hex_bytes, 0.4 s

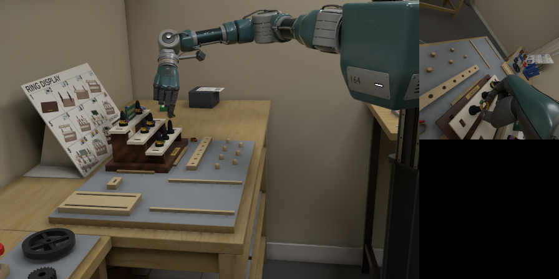R -132 336 1340, -13 99 -2, 11 -1 -99, 9, tips 15 29 125, 16 62 126, 7 44 68, -10 42 60, -21 41 55. Base. Camera 478, -1 30 95, 100 4 0

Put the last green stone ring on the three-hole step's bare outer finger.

7EC7D78148127FE85CFFF800800800800800800800800800800800800800800800800800800
